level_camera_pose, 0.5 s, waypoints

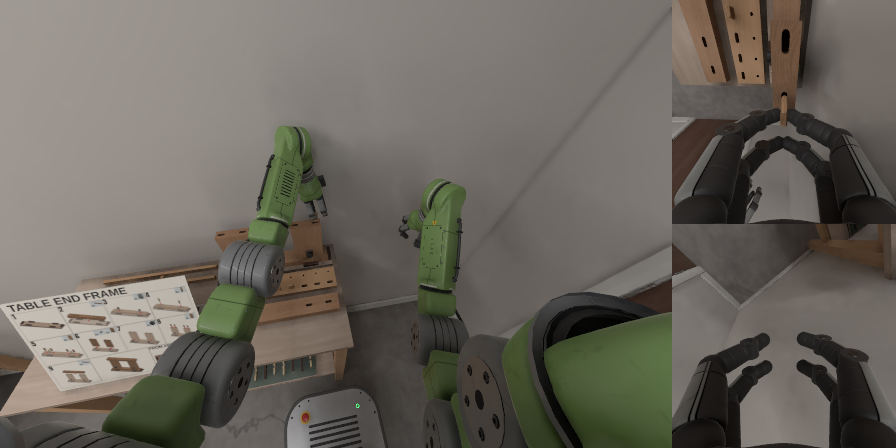R 265 591 472, 6 94 33, -91 -8 40, 29, tips 18 -23 147, 18 22 146, -18 23 146, -18 -23 147. L -56 529 514, 20 98 3, -18 0 98, 2, tips 18 9 147, 18 -10 147, -18 -6 146, -18 4 146. Base. Camera 1658, 0 75 66, 100 0 0
R566648368506594533409492540029t500500500i500500500m500500500r500500500 L486632379520598503482500598002t500500500i500500500m500500500r500500500 B500500500

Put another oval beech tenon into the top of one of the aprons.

R566648368506594533409492540030t501499499 L486636378520598503482500598000t500486493i500521489m500517491r500482490
